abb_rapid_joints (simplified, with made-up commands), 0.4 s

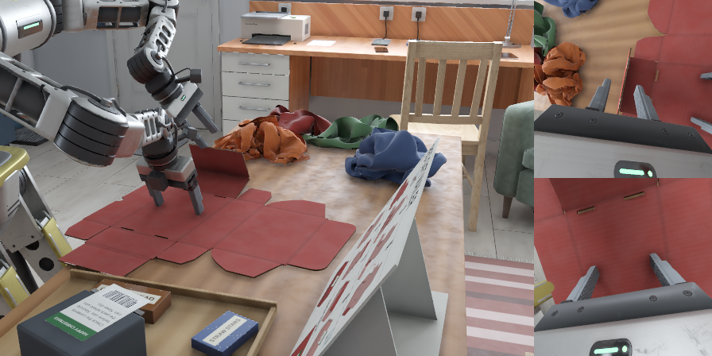R joints 68 23 -101 106 54 -58 27, 368 30 18, 15 34 -93, 91 -41 0, 90. L joints 88 44 -112 132 37 -87 66, 416 172 127, 59 16 -79, -37 -81 -45, 42. Torso joints 417. Base. Camera 579 -1168 534, -2 93 -35, 100 2 1
T_ROB_R: MoveAbsJ [67.7,22.7,-100.9,106.4,54.3,-58.1,26.6], v10, fine, tool0;
T_ROB_R: g_MoveTo 89.8;
T_ROB_L: MoveAbsJ [88.4,43.6,-111.8,132.0,37.2,-87.1,65.9], v10, fine, tool0;
T_ROB_L: g_MoveTo 42.0;
Set_torso [416.7];
Set_base [0.0,0.0,0.0];

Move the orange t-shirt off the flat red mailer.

T_ROB_R: MoveAbsJ [67.5,22.7,-101.0,106.1,54.2,-57.9,26.5], v10, fine, tool0;
T_ROB_R: g_MoveTo 90.0;
T_ROB_L: MoveAbsJ [82.9,44.6,-114.9,126.9,29.9,-81.8,65.9], v150, fine, tool0;
